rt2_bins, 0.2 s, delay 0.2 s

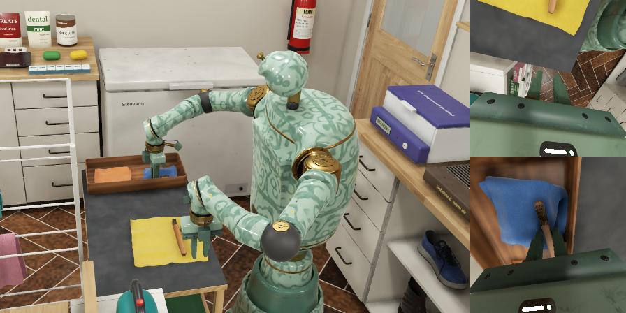R 437 -328 29, 0 -1 -100, -14 99 -1, 19. L 394 216 114, -1 0 -100, -100 0 1, 22. Base. Camera 712 1371 1132, -28 -82 -50, -96 28 8

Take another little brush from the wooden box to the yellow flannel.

0 128 128 128 128 128 128 211 128 128 128 128 128 128 205 128 128 128
